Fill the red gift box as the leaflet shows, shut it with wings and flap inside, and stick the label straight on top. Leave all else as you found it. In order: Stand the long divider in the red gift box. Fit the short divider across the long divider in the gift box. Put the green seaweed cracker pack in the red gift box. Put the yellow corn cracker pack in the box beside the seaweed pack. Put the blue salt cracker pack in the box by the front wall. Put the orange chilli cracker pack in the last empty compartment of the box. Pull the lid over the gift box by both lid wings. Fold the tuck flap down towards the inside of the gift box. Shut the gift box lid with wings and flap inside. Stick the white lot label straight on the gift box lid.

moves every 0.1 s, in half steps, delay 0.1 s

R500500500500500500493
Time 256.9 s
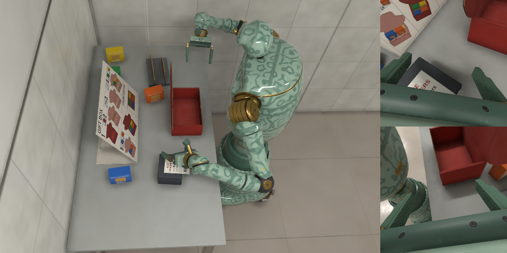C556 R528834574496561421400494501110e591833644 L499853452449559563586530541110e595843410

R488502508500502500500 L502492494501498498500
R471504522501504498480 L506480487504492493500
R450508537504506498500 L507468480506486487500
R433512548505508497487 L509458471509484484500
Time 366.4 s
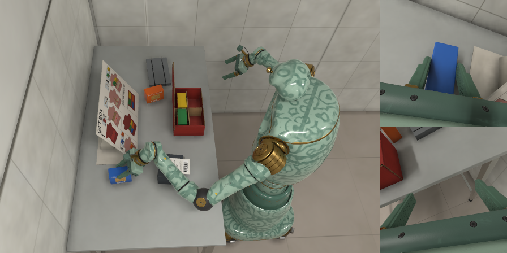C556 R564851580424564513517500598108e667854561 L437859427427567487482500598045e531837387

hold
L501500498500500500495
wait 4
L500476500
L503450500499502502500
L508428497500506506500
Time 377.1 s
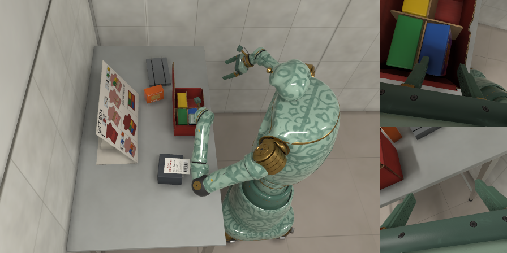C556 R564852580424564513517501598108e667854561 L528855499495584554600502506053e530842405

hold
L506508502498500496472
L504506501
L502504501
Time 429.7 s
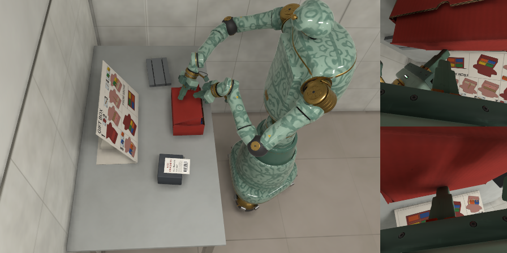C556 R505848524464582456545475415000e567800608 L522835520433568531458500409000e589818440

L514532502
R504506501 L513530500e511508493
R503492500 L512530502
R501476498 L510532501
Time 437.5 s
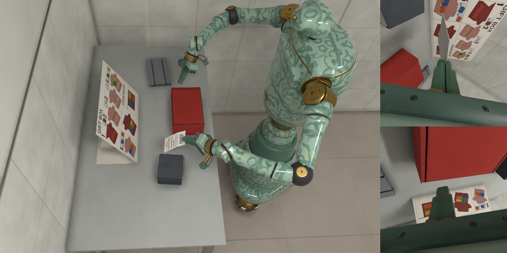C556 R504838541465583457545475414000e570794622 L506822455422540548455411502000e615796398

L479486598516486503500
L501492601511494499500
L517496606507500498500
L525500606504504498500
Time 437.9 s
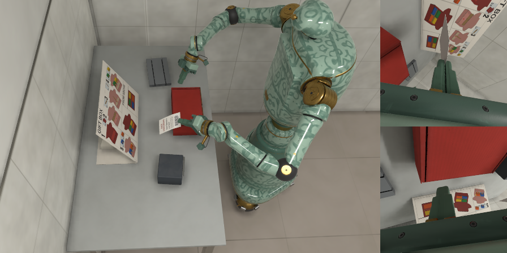C556 R504838541465583457545475414000e570794622 L505820478419536547456411492000e608811411

L532506604
L538512601500502500500
L543518595497500500500
L547526590494498500500
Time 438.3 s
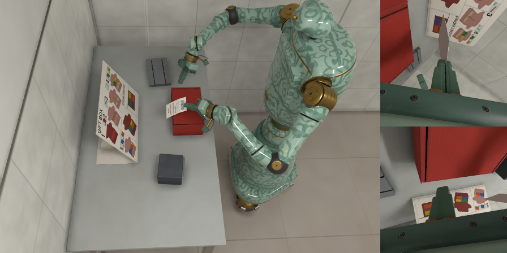C556 R504838541465583457545475414000e570794622 L512823500420536548455411493000e607823425

L548528586493496502500e521560581
L544528577493496505500
L536522560495496503500
L524514539496498502500
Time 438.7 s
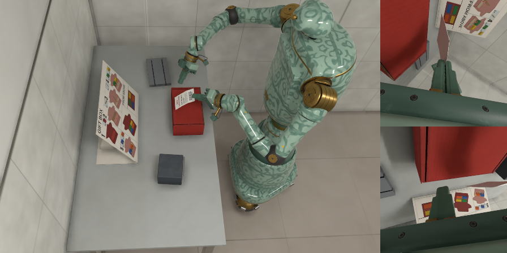C556 R504838541465583457545475414000e570794622 L522829517418537544457410496000e611834441

L513508519
hold
hold
hold
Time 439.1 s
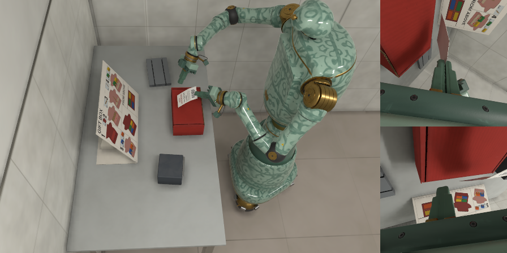C556 R504838541465583457545475414000e570794622 L523830519418537543458409496000e612835443

L497518500
L494538500
L497542500
L500536500
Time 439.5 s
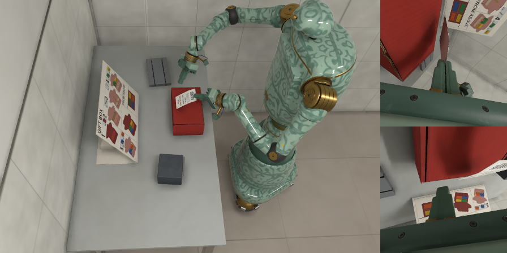C556 R504838541465583457545475414000e570794622 L522837519418537543458410496000e614836443

L507530501
L513528500
L516526500
L516526500
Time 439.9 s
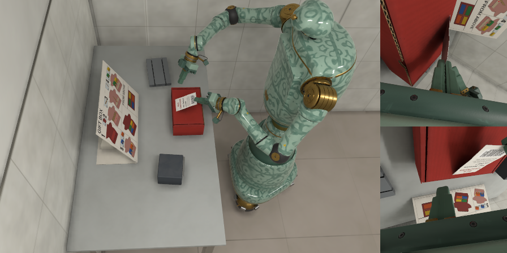C556 R504838541465583457545475414000e570794622 L524843519418537543458410496000e618837443

L513526500
L510526501
L507526501
L504522501
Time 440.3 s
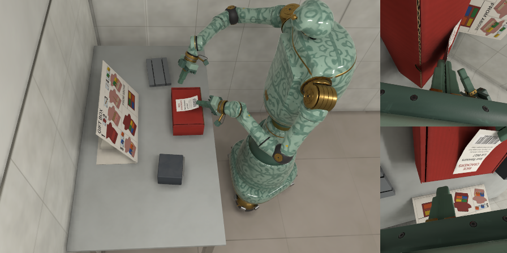C556 R504838541465583457545475414000e570794622 L526849519418537543458409496000e621838443

L504514501
hold
L500500500
hold
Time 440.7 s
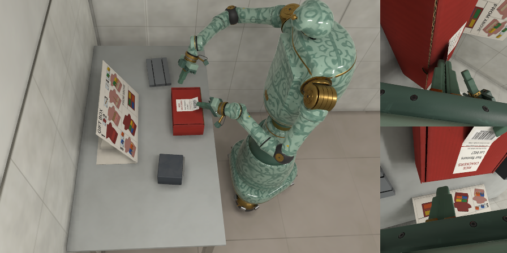C556 R504838541465583457545475414000e570794622 L527851520418537543458409496000e622838444

L500500500500500500511
L500496500
L500496500
hold
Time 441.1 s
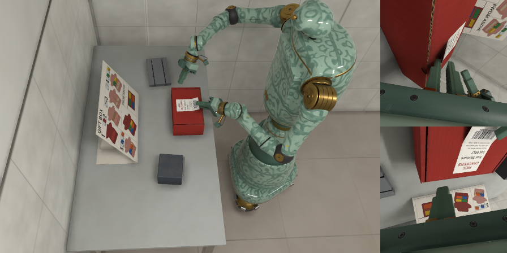C556 R504838541465583457545475414000e570794622 L526851520418537543458409496011e622838444

hold
L517492501
L530484502
L530474502
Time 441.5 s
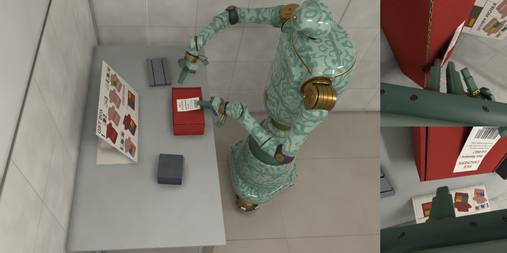C556 R504838541465583457545475414000e570794622 L530849520418537543458409496011e624839443

L520468501498500499503
L489468501495498493500
L456474502490500484494
L435490502487500476500
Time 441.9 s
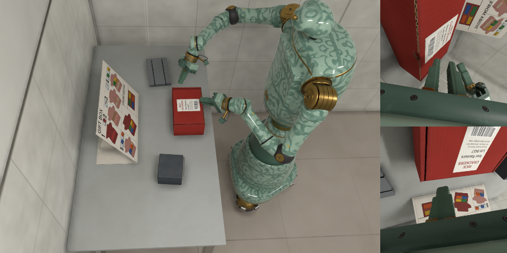C556 R505838541464583457545475414000e570794622 L528843520420543542452412500007e618837444

L426502500485500471500
L426506500483500470500
L429506500483500470493
L440514499488500477500
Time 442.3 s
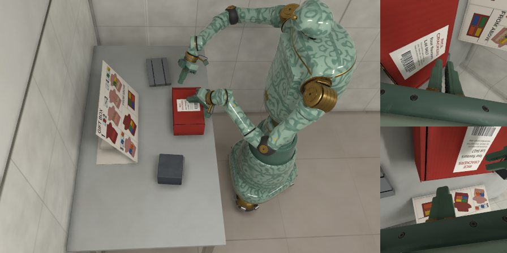C556 R504838541464583457545475414000e570794622 L511844520432565535434426509000e597829452

L452526498493500486500
L466532497
L479532497
L491528498
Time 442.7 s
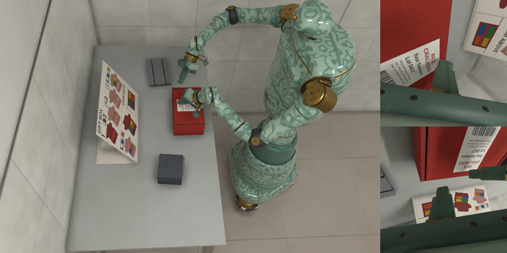C556 R504838541465583457545475414000e570794622 L502851520436570533429430511000e591825455

L500518500
L504510501
hold
hold
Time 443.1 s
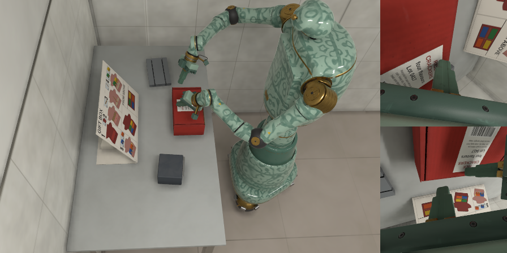C556 R505838541464583457545475414000e570794622 L502853520436569533430429511000e592826455

L510496501
L520488501
L539490504
L550500503
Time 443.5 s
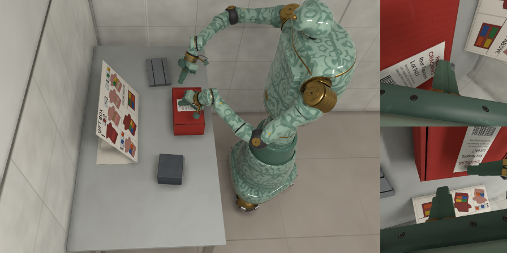C556 R504838541465583457545475414000e570794622 L507851520436569533430430511000e594827454

L534510503
L512516502
L502512501
L502506501
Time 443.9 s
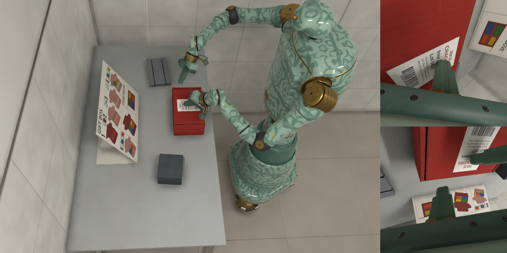C556 R505838541464583457545475414000e570794622 L511853521436569533430429511000e597829453

L507496501
L514488502
L530492502
L540500503
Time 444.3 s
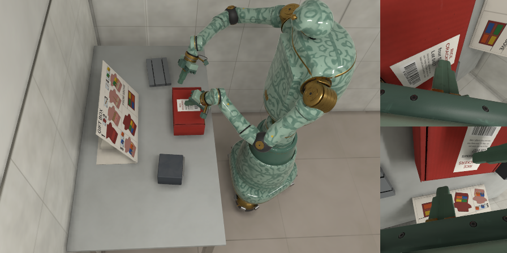C556 R504838541465583457545475414000e570794622 L514851521436569533430430511000e599830453

L528510501
L510516501
L502512501
L502506501
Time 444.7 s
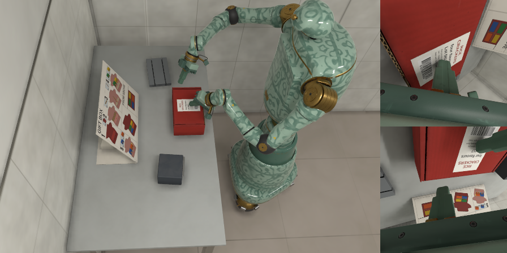C556 R505838541464583457545475414000e570794622 L518853521436569533430429511000e602832452

L506494502
L514486502
L531490503
L541500504
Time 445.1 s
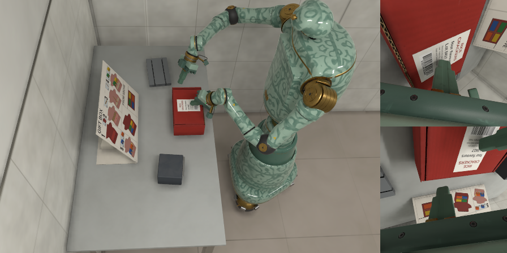C556 R504838541465583457545475414000e570794622 L522852521436569533430430511000e603833451

L529510503
L510516501
L500512500
hold
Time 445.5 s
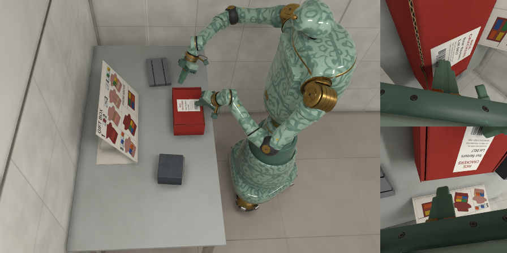C556 R505838541464583457545475414000e570794622 L525854522436569533430430511000e606834451

hold
R505482507500500500512 L498482499
R513462516500500500533 L500458497498500499510
R519442521 L508438497500500500508
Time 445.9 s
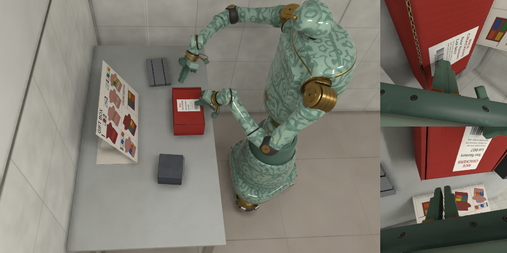C556 R506834543464583457545475414034e571792625 L525849522436569533430430511002e605834451

R523434525500500500519 L519434493500500500527
R523432525 L537436481
R522438524500500500507 L554440470500500500537e519508490
R516450519 L563444467
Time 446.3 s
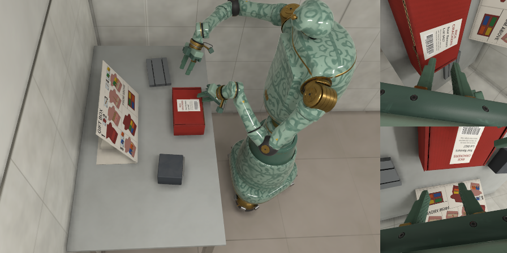C556 R511820549464583457545475414060e573785632 L533835518436569533430430511050e606834450

R511466512 L561450468498500499510
R505484507 L548462475
R502494501 L531474482
L516486490
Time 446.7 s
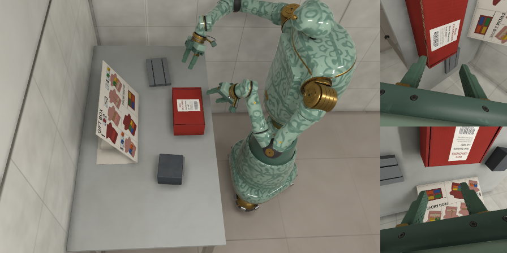C556 R512815551464583457545475414060e573782633 L544826512436570533430430512060e609835448

L505496497500500500500
hold
hold
hold
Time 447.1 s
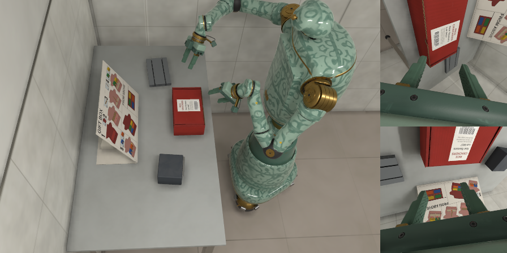C556 R512815551464583457545475414060e573782633 L544826512436570533430430512060e610835448

hold
hold
hold
hold
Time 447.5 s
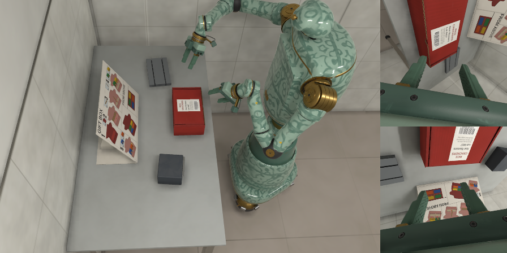C556 R512815550464583457545475414060e573782633 L544826512436570533430430512060e609835448

done
